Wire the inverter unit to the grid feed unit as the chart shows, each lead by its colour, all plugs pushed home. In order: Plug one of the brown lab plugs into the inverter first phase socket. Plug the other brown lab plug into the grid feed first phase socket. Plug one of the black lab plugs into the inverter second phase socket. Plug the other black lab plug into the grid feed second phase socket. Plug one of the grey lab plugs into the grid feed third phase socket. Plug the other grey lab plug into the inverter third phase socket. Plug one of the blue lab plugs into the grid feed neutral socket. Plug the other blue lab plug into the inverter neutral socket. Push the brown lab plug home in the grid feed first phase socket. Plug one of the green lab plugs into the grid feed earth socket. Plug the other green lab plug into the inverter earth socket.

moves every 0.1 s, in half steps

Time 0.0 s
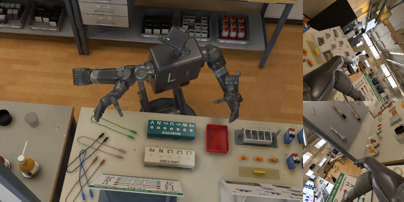C558 R452839442512514402401512489096t515488623i521606624m504606625r487607622l472604602e409863519 L593857462425486436436494576096t515512623i521394624m504394625r487393622l472396602e633937531

R502498502 L502500502
R502494502e499492506 L502494502
R503482504e499474515 L502482502e485490497
R501468504e498454521 L501466504498500500500e475478499
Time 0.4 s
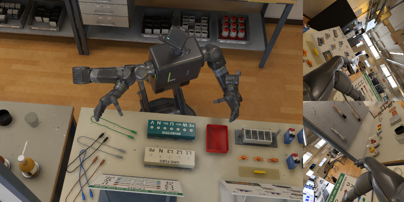C558 R452837443513514402401512489096t515488623i521606624m504606625r487607622l472604602e408862520 L593855462425486436436494576096t515512623i521394624m504394625r487393622l472396602e632936531

R501454504498500500500e498440521 L501456504e470466502
R501444504e499432518 L501446504e474452501
R503438504e501426516 L502440502e477446496
R504444501e501430514 L502444500e482448499
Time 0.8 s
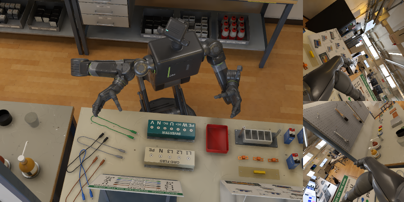C558 R452826444512513402401512489096t515488623i521606624m504606625r487607622l472604602e408849523 L593845463425485436436495577096t515512623i521394624m504394625r487393622l472396602e627928530

R504448499e500436512 L504452499e483452505
R504452499e500440510 L504454499e485456509
R504452499e500440510 L502454500e485454507
R504454499e500440508 L502456500e485454509
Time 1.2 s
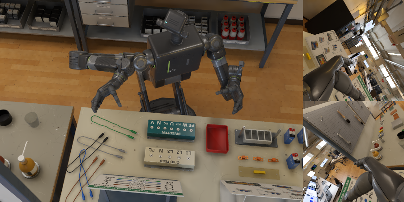C558 R452817443512513402401512489096t515488623i521606624m504606625r487607622l472604602e408837526 L593836462425485436436495577096t515512623i521394624m504394625r487393622l472396602e624919531

R504454497e500442508 L504458499e485456509
R504454497e500442508 L504456499e487456507
R504454497e501442508 L504456497e487456505
R504454497e501442508 L504456497e486454503
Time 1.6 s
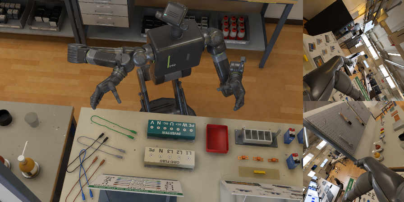C558 R452809443512513402401512489096t515488623i521606624m504606625r487607622l472604602e408826527 L593828462425485436436494576096t515512623i521394624m504394625r487393622l472396602e622911533

R504456497502500500500e501444508 L504458497e486456503
R504456499e501444508 L502458500e488456500
R504456499e501448508 L504458499e486458501
R504462499e499450506 L504462499e485462505
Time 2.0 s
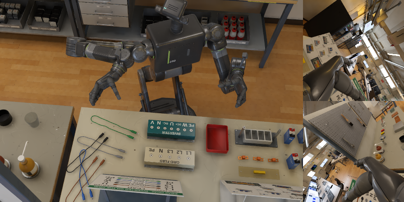C558 R452801443512514402401512489096t515488623i521606624m504606625r487607622l472604602e409815529 L593820462425485436436494576096t515512623i521394624m504394625r487393622l472396602e619903533

R504472497e499458504 L504472497502500500500e480468512
Re499472504 Le483484509
R504494499
hold
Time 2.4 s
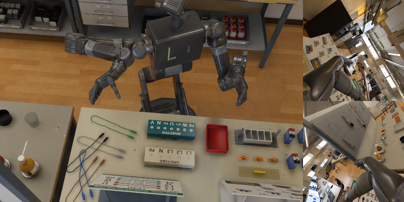C558 R452799442512514402401512489096t515488623i521606624m504606625r487607622l472604602e408809530 L593818462425486436436494576096t515512623i521394624m504394625r487393622l472396602e616899535

hold
hold
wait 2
Li498500500m500512501r500507501l500501500
Li496500500m500543488r500533498l502518507
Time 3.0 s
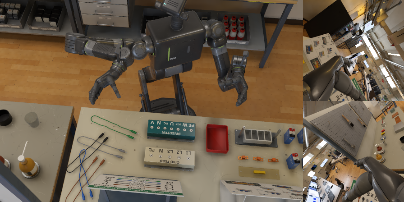C558 R452798443512514402401512489096t515488623i521606624m504606625r487607622l472604602e408809530 L593817462425486436436494576096t515512623i520394624m504400626r487397622l472397603e616899534

Li495500500m501559464r502562474l505549500
Lm502545454r502556453l507563475
Li498500500m502521464r503532451l505546452
Lm501505484l503518460
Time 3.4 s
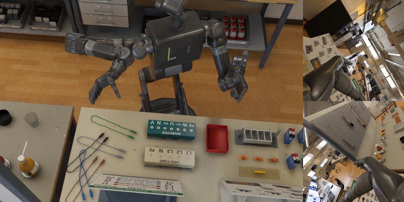C558 R452798443512514402401512489096t515488623i521606624m504606625r487607622l472604602e408809530 L593817462425486436436494576072t515512623i516396624m506455580r490460574l479463572e616899534

Lm501502493r500501490l500500479
Lm500500496l501500496
Rm500499500 Lm500500497r500500498l501500498
Ri498500500m500488501r500494501l500499500 Ll501500498
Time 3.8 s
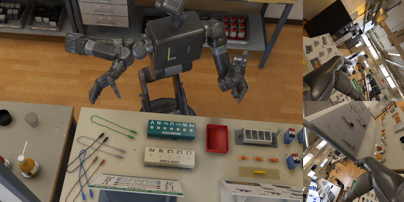C558 R452798443512514402401512489096t515488623i521606624m504606625r487607622l472604602e408809530 L593817462425486436436494576072t515512623i516395624m506456575r490460569l479462561e616899534

Ri496500500m500457488r500467498l502482507 Lr500500498l500499499
Ri495500500m502442464r502438474l505451500 Lr500500498l500499499
Rm502455454r502444453l507437475
Ri498500500m502479464r503468451l505454452
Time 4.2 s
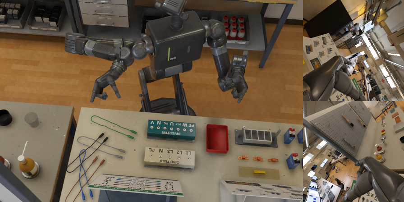C558 R452798443512514402401513489072t515488623i516604624m506546587r490542588l477545593e408809530 L593817462425486436436494576072t515512623i516395624m506456575r490460567l479461560e616899534

Rm501495484r502492471l503482460
Rm500498493r500499490l500500480
Rm500499496l501500496
R506502497502498498500t500505501i499495501m500500497r500501496l501501497 L507500503500502498500t500495501i499504501e515498505
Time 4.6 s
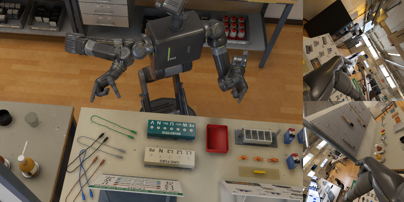C558 R452798443512514402401512489071t515488623i516605624m506543575r490540570l479538562e408809530 L593817462425486436436494576072t515512623i516395624m506456575r490460567l479461560e616899534

R510508490506494491500t500510501i499489501 L515500505496504491500t500490501i499510501e550490519
R517516481513488483500t500512501i500489501l500501498 L530500509494508479500t500489501i500511501e584482533
R523524471519482474500t500511499i500488496 L543502512494512467500t500489500i500513497e600472542
R528532464524478467500t500511494i500487488 L552504517492516459500t500489495i500513490
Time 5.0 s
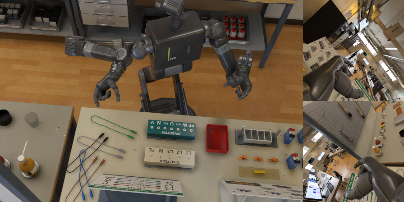C558 R456802439523521405405526483049t515502624i515589623m506544575r490540566l479539560e408811527 L598818464420497441440506580050t515499624i515410624m506456575r490460567l479461560e629896540

R529536462526476465500t500512487i501486483 L555504520492516457500t500488487i501514483
R530534464524476463500t500512484i501489487 L554506524492518457500t500488483i501511485
R532526467521476461500t501510487i502490493 L554506528490518457500t500491487i501510492
R533518471519476462500t501511493i501490498 L555510530490518457500t501489493i501510498
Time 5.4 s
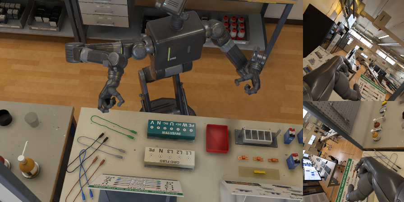C558 R462809432543527414418552475027t516517607i517574608m506544575r490540566l479539560e408817522 L608820469415518450455526585028t516484608i516426608m506456575r490460567l479461560e645889550

R536510475515476461500t501510498 L555514534489516455500t501489497i501511500
R539506478513476459500t501511500i500495500 L554518537491516455500t502489499i501505500e538476540
R541504480512478457500t500505500i500500501 L554522539491516455500t501495500i500501500
R539500480510478457500t500499499i501496499m500500499r500500499l500500499 L552528539492518457500t500501499i501503498m500500499r500499498l500500499
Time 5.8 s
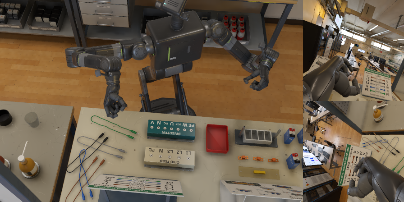C558 R470810429562520424440574470013t517527607i517568608m506544574r490540566l479539560e408822518 L618825477419540457474541587014t517473607i517433608m506456575r490460567l479461560e653884558

R537494483508478458500t500495500i500498500m500500499r500500499l501500500 L553534541491518455500t499506500i500502500m500500499r500499499l501500500
R536486485506478456500t500501500i500497500m500499500r500499500l501500500 L551540543491518455500t500501500m500500499
R532476486504480455500m500500501r500500501 L551544543491518455500t501497500m500500501
R532470488501482453500t500504500 L549548546491518455500t501496500m500500501
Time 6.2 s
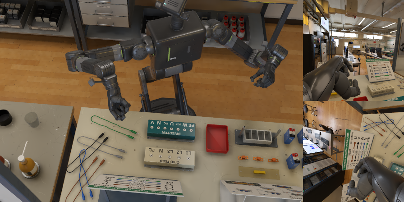C558 R477807426575503434468589467012t517527607i517565608m506543574r490540566l479539559e408826515 L628834485429560463497550587014t517474606i517435608m506457574r490459566l479461560e656882565

R530466488499484453500t501504498i501495498m500501499r500500499 L549552546489518455500t500497500i500501500
R529464490499484453500t501509496i502490495m500500497r500500497l500500498 L549558546489518455500t500494498i501507497m500500498r500500498l500500498
R525460491499484453500t500499500i500499500m500501500r500500499l499500500 L547562546491518455500t500499500i500501500m500499500r500501500l499500500
R521458492497486454500t500498502i499504502m500500501r500500501 L545564544491516455500t500499500i500499500m500500501
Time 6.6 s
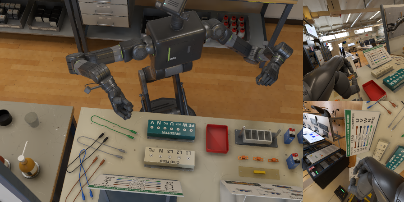C558 R482799425579479442500594466006t517531605i518560606m506544573r490540565l479539559e408829514 L637845494445577466522552582009t517470606i518438607m506456573r490460565l478461559e657883573

R517454491497488454500t500496502l500500501 L543566545491516455500t500501501m500500501r500500501l500500501
R513452491497490452500t500499501 L543568545492518457500
R511450492495490452500i500501500 L541568543494518456500
R509450494495490452500 L536560538495516460500
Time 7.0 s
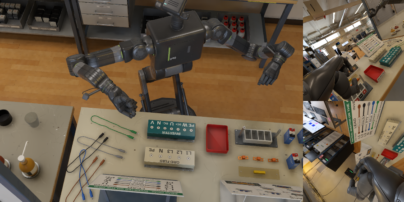C558 R484789424572454448531588465010t517529606i518565608m506544574r490540566l479539559e409831513 L646859503465588467545547576010t517471606i518435607m506457574r490460566l478461559e655885580

R505450495495492452500 L526546528494512469500
R499450494497494450500 L516528517496506480500
R495450495499496449500 L507512507
R491452496499498449500
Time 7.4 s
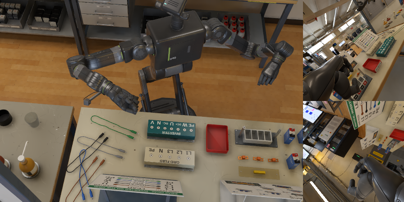C558 R483779423555432451559573466010t517529607i518565608m506544574r490540566l479539559e409833512 L649864506475591466553542573010t517471606i518435607m506457574r490460566l478461559e654887584

R491454498499498451500
R491458498499498451500e502508498 L500500500
R490462500501500451500e502508498
R488468500503500453500
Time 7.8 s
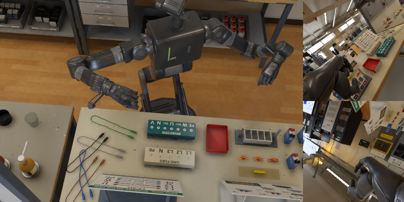C558 R480771423531419450580551467010t517529607i518565608m506544574r490540566l479539559e409835512 L649864506475591466553542573010t517471606i518435607m506457574r490460566l478461559e654887584

R486472501505500452500
R486474501505500452500
R488484500509502451500
R488494502511502453500
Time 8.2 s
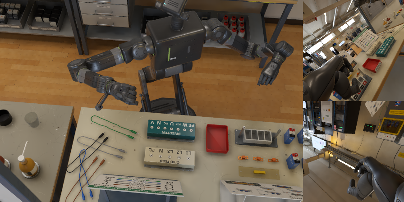C558 R476766423504416446591525468010t517529607i518565608m506544574r490540566l479539559e410838510 L649864506475591466553542573010t517471606i518435607m506457574r490460566l478461559e654887584

R488502502515502452500
R488508502518502454500
R490516502520502455500
R492526501522502457500e502504498
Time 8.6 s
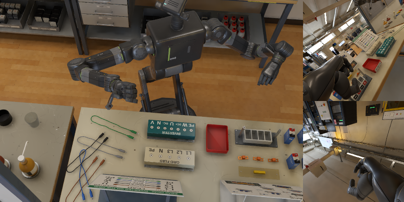C558 R473769423480426436595501469010t517529607i518565608m506544574r490540566l479539559e410837510 L649864506475591466553542573010t517471606i518435607m506457574r490460566l478461559e654887584

R494536501525502459500e506522489
R496542499529502460500e506526487
R498552498532502463500e506512491
R498558498534502467500e503510495
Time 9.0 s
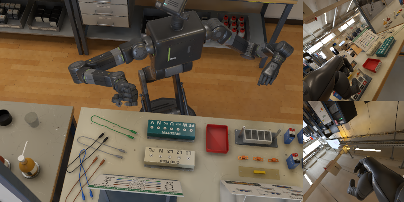C558 R472779422462447424593483466010t517529607i518565608m506544574r490540566l479539559e411840509 L649864506475591466553542573010t517471606i518435607m506457574r490460566l478461559e654887584

R498564498537502469500e505518493
R500570498539502470500
R502576498541502472500
R502580498542500474500
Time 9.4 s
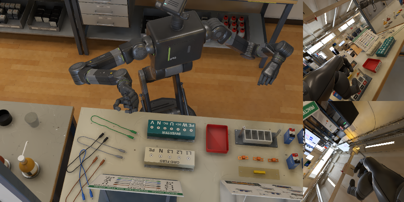C558 R471794422454477414588476460010t517529607i518565608m506544574r490540566l479539559e411842508 L649864506475591466553542573010t517471606i518435607m506457574r490460566l478461559e654887584

R502582498542500476500
R502584500545498477500
R504584501545498479500
R505586503545496479500
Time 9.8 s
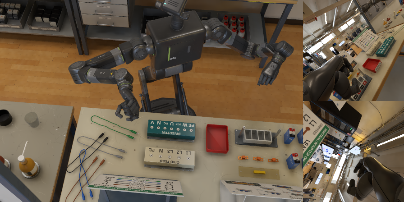C558 R472811422454508411586477454010t517529607i518565608m506544574r490540566l479539559e411842509 L649864506475591466553542573010t517471606i518435607m506457574r490460566l478461559e654887584

R507586505545494481500
R507586507545492481500
R508582509546492483500
R509580513547490481500
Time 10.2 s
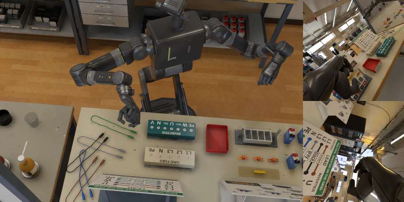C558 R473828423461539416585481452010t517529607i518565608m506544574r490540566l479539559e411847509 L649864506475591466553542573010t517471606i518435607m506457574r490460566l478461559e654887584

R509576515545490481500
R512574518545488481500
R512572520543486482500
R512566522543484480500
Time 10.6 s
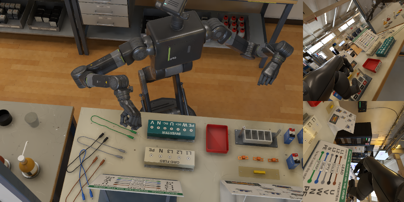C558 R476844428474566429588485454010t517529607i518565608m506544574r490540566l479539559e412852510 L649864506475591466553542573010t517471606i518435607m506457574r490460566l478461559e654887584

R513560526541482478500
R511552528540482476500
R512548532538482474500
R512544532538480473500
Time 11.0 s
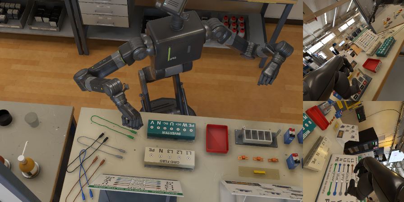C558 R479855434494584447590482460010t517529607i518565608m506544574r490540566l479539559e414860511 L649864506475591466553542573010t517471606i518435607m506457574r490460566l478461559e654887584

R511540535536480473500
R509534535535478471500
R507526537532478467500
R505518538528478466500
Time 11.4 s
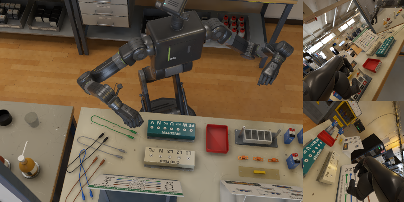C558 R481861442518593468591472469010t517529607i518565608m506544574r490540566l479539559e417869513 L649864506475591466553542573010t517471606i518435607m506457574r490460566l478461559e654887584

R503516538528478466500
R502514534525480469500
R503512528521484474500
R504506520515488483500
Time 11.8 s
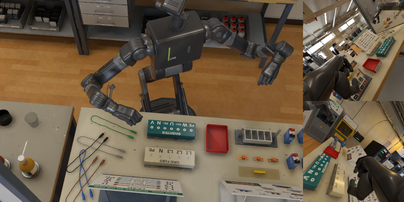C558 R482864449539591485587459474010t517529607i518565608m506544574r490540566l479539559e421877515 L649864506475591466553542573010t517471606i518435607m506457574r490460566l478461559e654887584

R502504510
hold
R502500498500500500500
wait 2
R502508489504502501500
